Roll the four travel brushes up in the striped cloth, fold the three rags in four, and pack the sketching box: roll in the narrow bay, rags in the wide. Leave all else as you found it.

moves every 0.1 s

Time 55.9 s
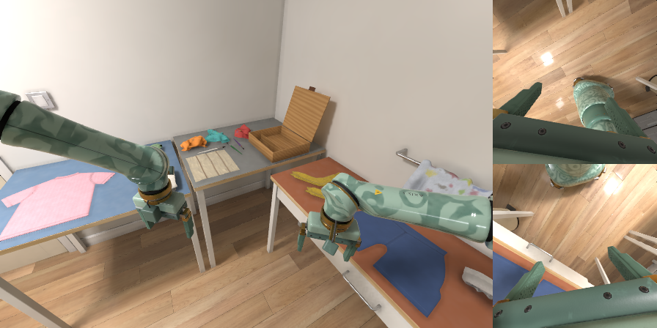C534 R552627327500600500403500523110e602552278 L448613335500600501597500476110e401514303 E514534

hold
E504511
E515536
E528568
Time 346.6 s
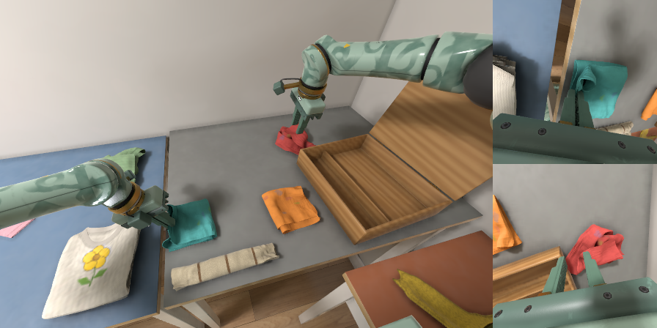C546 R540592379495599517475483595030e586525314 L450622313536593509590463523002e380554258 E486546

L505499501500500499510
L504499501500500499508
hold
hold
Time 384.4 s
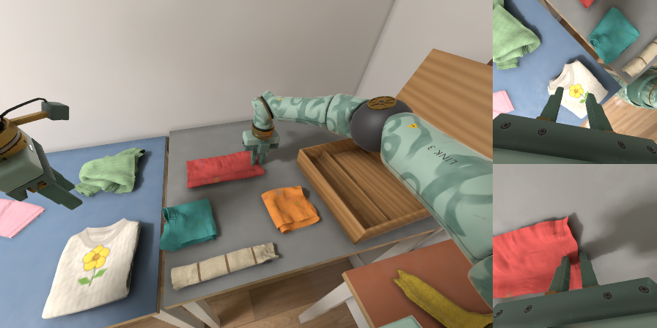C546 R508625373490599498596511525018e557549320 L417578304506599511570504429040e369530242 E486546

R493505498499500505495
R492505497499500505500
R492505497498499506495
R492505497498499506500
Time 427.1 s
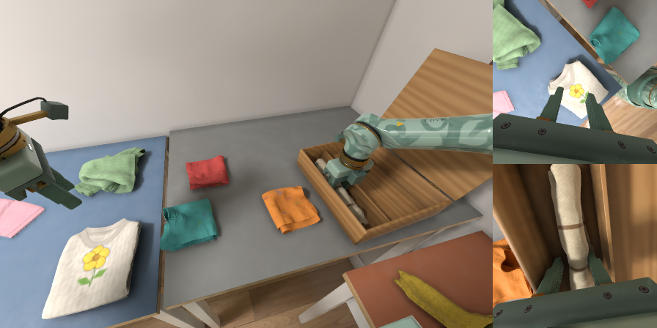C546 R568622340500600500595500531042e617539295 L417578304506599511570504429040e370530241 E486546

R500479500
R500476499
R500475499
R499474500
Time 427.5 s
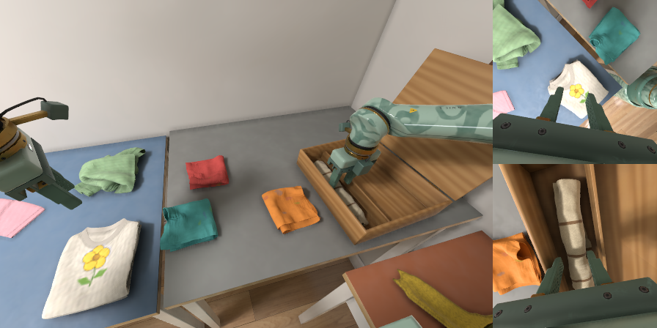C546 R568612340500600500595500531042e618536293 L417578304506599511570503429040e370530241 E486546

R497474499
R496473499e501489498
R497476499e500488498
R498486499e500493499
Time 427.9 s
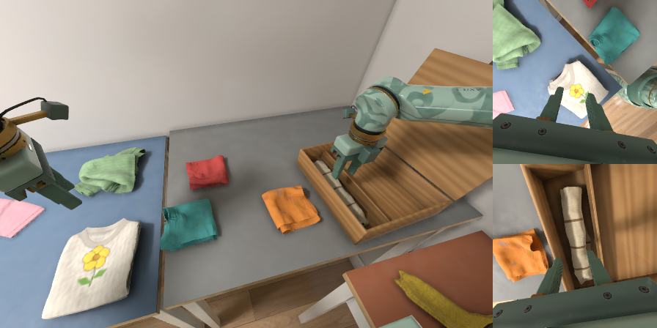C546 R567602340500600500595500532042e619532292 L417578304506599511570504429040e370530241 E486546

hold
hold
hold
hold
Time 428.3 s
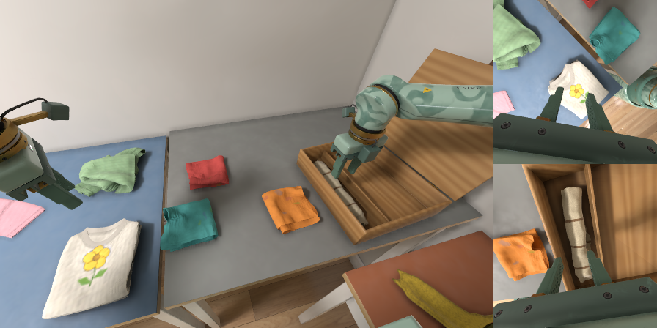C546 R566602340500600500595500532042e619532292 L417578304506599511570503429040e370530241 E486546

R480497491500500499500
R459496484501500497497
R450496481501500496500
R453498482501500497500
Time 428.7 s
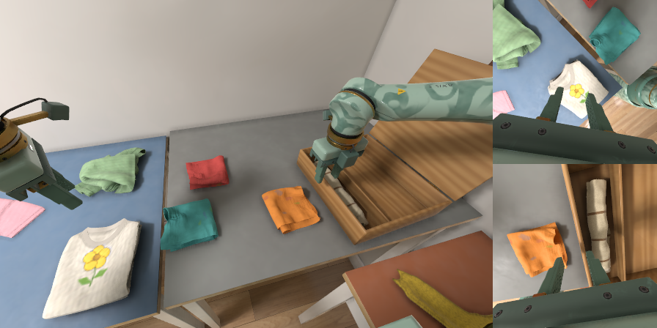C546 R551601334505600501595495531039e612529298 L417578304506599511570503429040e370530241 E486546

R457501484501500498500
R459503485501499498500e466495524
R459506486501499497500
R460509487501499497500
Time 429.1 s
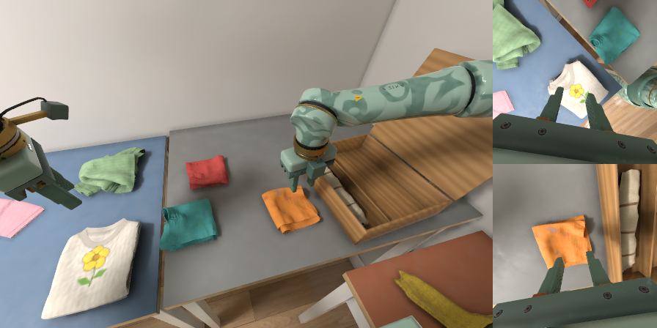C546 R534602328510599503594490532039e598527308 L417578304506599511570503429040e370530241 E486546

R464512487501499498500
R469514489501500498500
R475514492501500497500
R481514494501499497500
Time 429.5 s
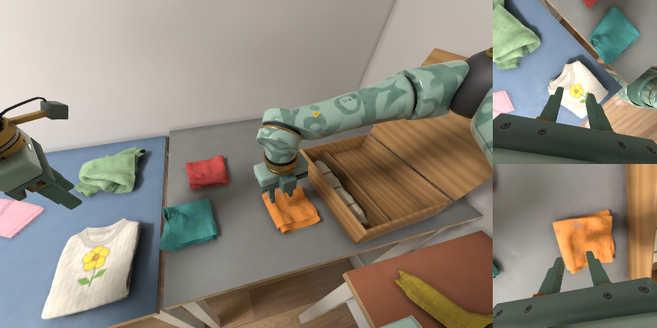C546 R521608324514599505593485533039e583530316 L417578304506599511570504429040e370529241 E486546

R489516496
R494517497
R497518498
R497519499
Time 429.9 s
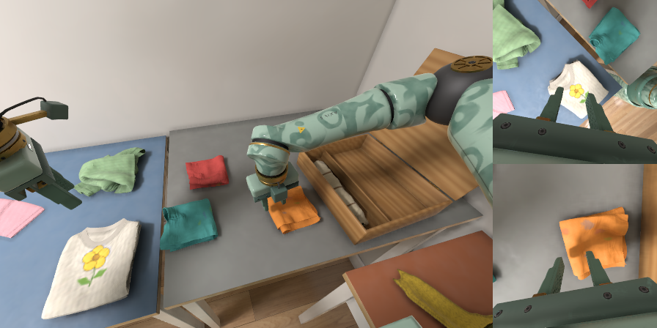C546 R519616323515599505593484533039e578534318 L417578304506599511570504429040e370530241 E486546

R498518499
R499517499
R500515499
R500512499
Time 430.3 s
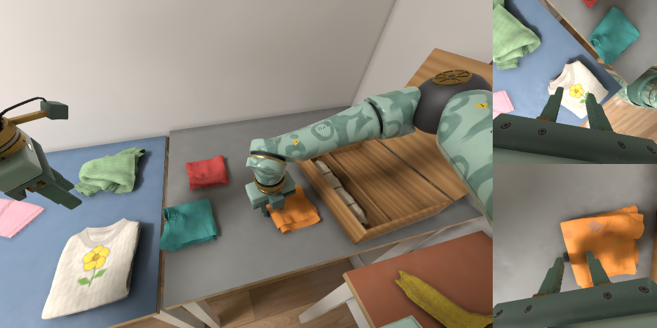C546 R518623323515599505593484533039e576539318 L417578304506599511570504429040e370529241 E486546

R500508499
R500504500500500500494
R501501500501500499500
R503500500501500499490
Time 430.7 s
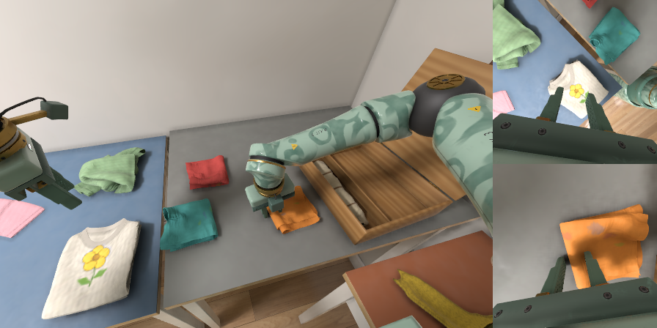C546 R518625323516599506593483533028e576540319 L417578304506599511570504429040e370530241 E486546

R503500501501500498500
R503500501500500498495
R503500501500500498500
R503499501501500499494
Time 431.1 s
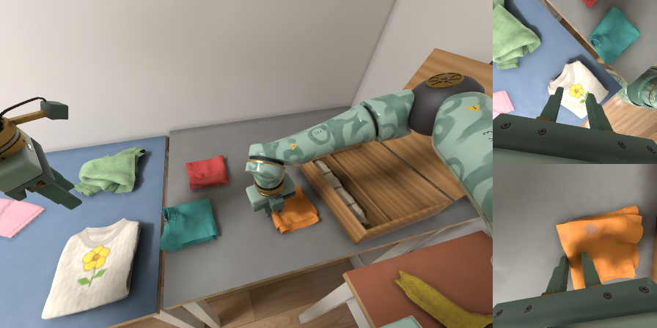C546 R520625323518598506593481533017e575540319 L417578304506599511570503429040e370530241 E486546

R504499501501500498500
R504499500501500498495
R503500500501500498500
R503500501501500498494
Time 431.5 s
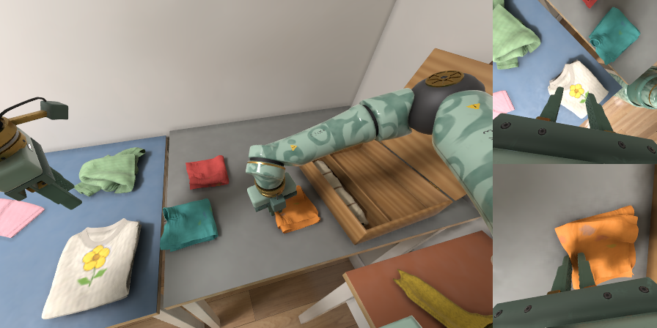C546 R521624324520598508592478532008e575539319 L417578304506599511570503429040e370530241 E486546

R504500501500500499494
R504501500
R503502500
R502502500
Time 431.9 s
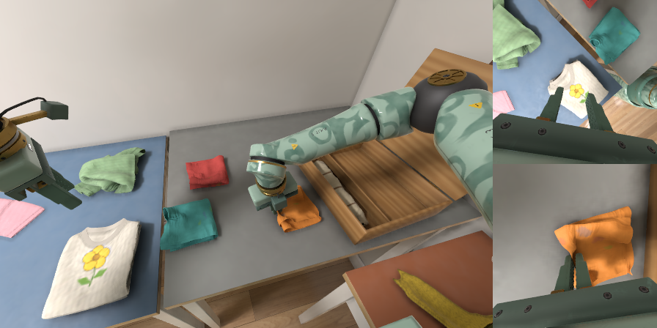C546 R522624324521597507592478532006e575538319 L417578304506599511570503429040e370530241 E486546

R502502500500500500490
hold
hold
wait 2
R500503498
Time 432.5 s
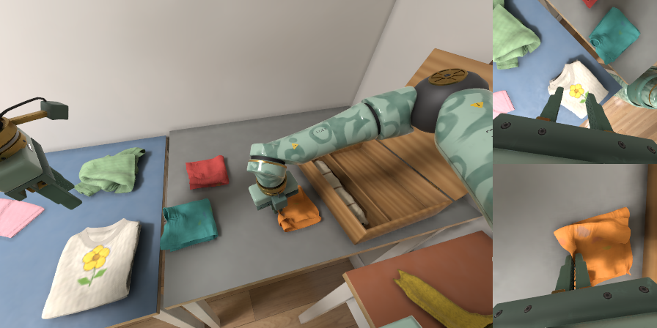C546 R522624325521597508592477532004e575538319 L417578304506599511570504429040e370530241 E486546

hold
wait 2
R502497499
R503490500
R504485501
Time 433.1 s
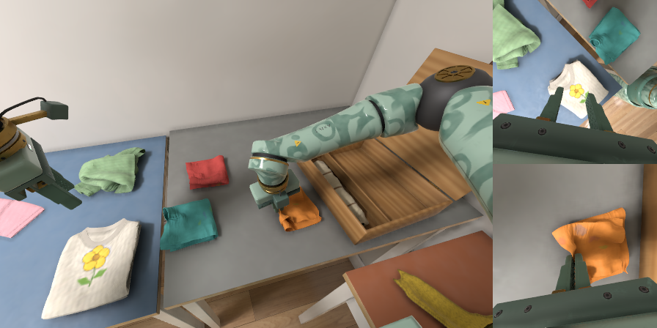C546 R523621325521598508592478532004e576537318 L417578304506599511570503429040e370530241 E486546

R505482502499500502500
R506481502
R506481502499500502500
R506481502499500502500
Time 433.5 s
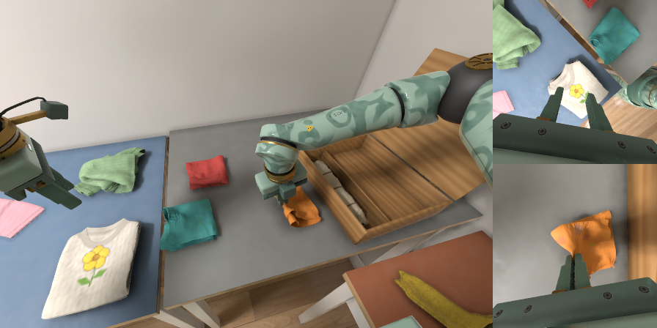C546 R525614325518598506593481533004e581533317 L417578304506599511570503429040e370529241 E486546

R505483502499500502500
R504489501
hold
hold
hold
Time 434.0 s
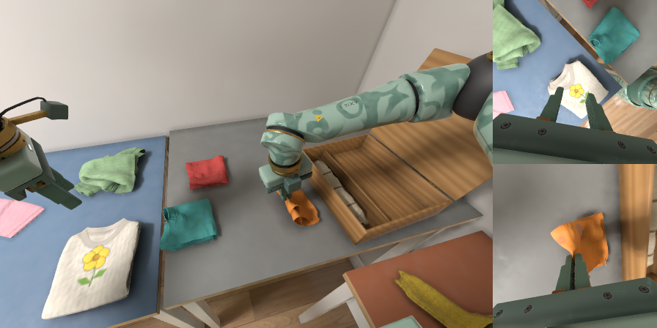C546 R526610326517598505593482533004e585530315 L417578304506599511570503429040e370530241 E486546

hold
R502487500500498502500e506490496
R505475501499495503500
R509468502498494503500
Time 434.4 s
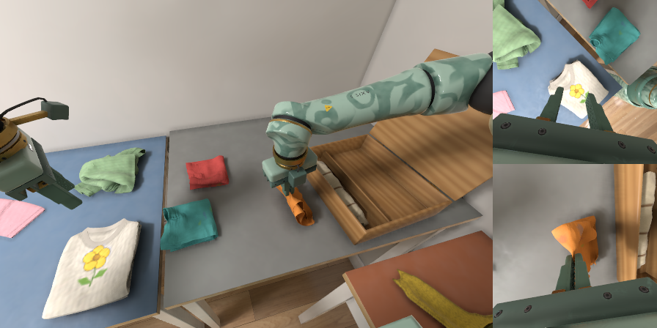C546 R528604326514599505592485537004e587527314 L417578304506599511570504429040e370530241 E486546

R511471503498494502500
R512471504498495502500
R513472505498494503500
R515471505498491503500
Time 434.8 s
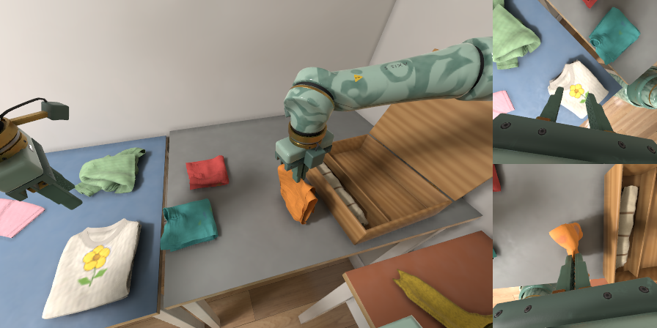C546 R533592328509600504589490545004e595522309 L417578304506599511570503429040e370530241 E486546

R517471506498487504500
R520471507498486504500
R522472509498486504500
R524478509497486503500
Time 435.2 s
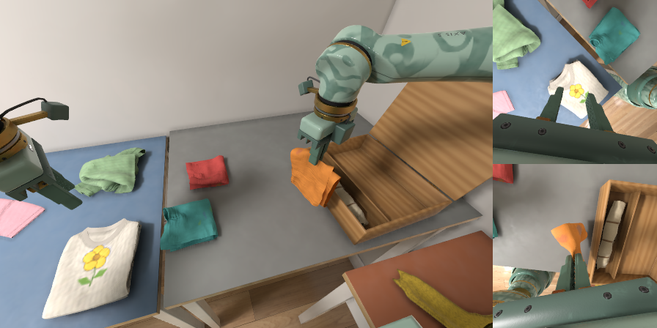C546 R541580331502600502578497562004e605518302 L417578304506599511570503429040e370530241 E486546

R525484509497485503500
R525491510499485502500
R525495509500484501500
R526498509500484499500
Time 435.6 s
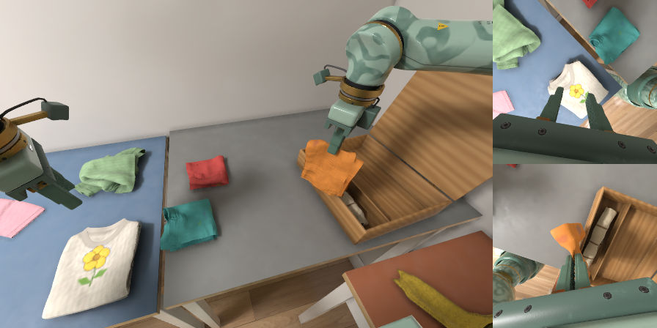C546 R552577335499600500563501578004e612519296 L417578304506599511570503429040e370530241 E486546

R527498510500484499500
R528498511500483499500
R528499510500483500500
R527499509500484500500
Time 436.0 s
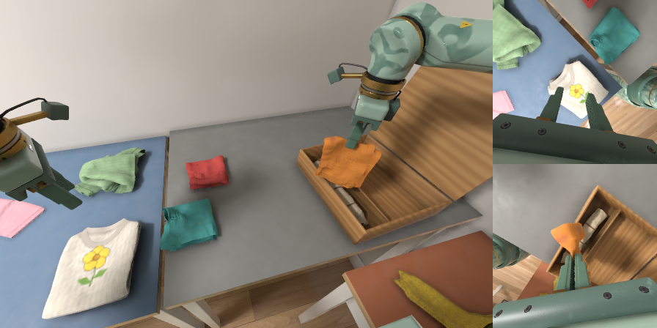C546 R563576340499600500543501590004e616520291 L417578304506599511570503429040e370530241 E486546

R528499509500484500500
R528499510500484499500
R527499510500484499500
R525499509500484499500
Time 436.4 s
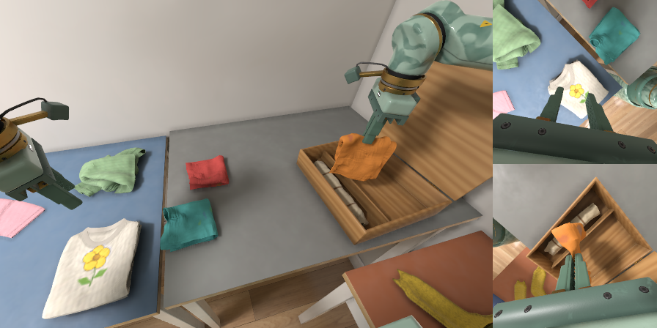C546 R574576344500600499522501598004e620522288 L417578304506599511570503429040e370530241 E486546

R524499508500484500500
R523500508500485500500e506509495
R524502508500487500500e506510495
R524504508500488499500e504508497
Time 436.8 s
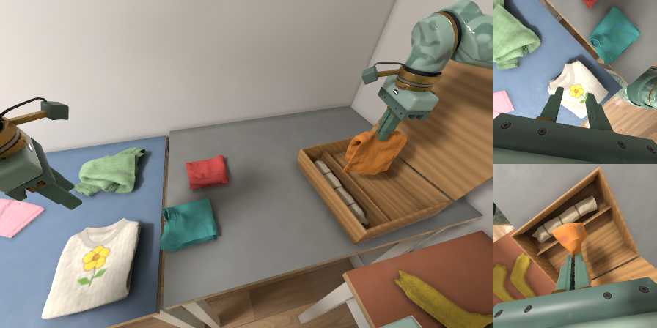C546 R584576347499600499501501600004e622525286 L417578304506599511570503429040e370530241 E486546

R524505508500489499500e503504497
R523507508500488499500
R522508508501488500500
R520510506500488500500e503509499
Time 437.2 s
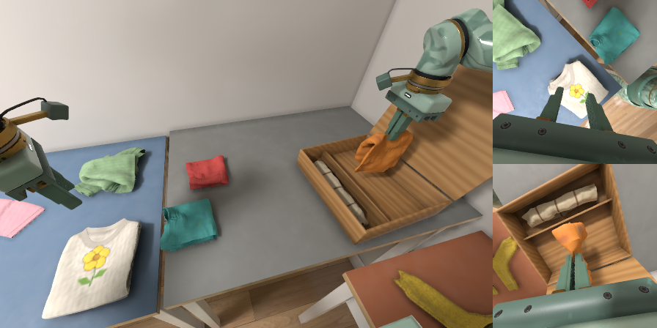C546 R594579351500600500484500599004e623526285 L417578304506599511570504429040e370530241 E486546

R517511505500489500500
R513512504500489499500
R509511503501489500500
R506512501500493500500
